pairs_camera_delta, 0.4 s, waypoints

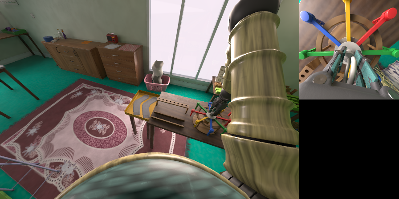R 540 112 856, 1 69 73, 11 72 -68, 26. Base. Head -8 46. Camera 872, 0 -69 -72

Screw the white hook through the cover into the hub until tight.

position x=-1 y=+1 z=-1 rotation rx=+0.3 ry=+34.8 rz=+36.8 grip=-26 | base forward=+0 left=+0 turn_left=+0.0 | head pan=+0.1 tilt=+0.0
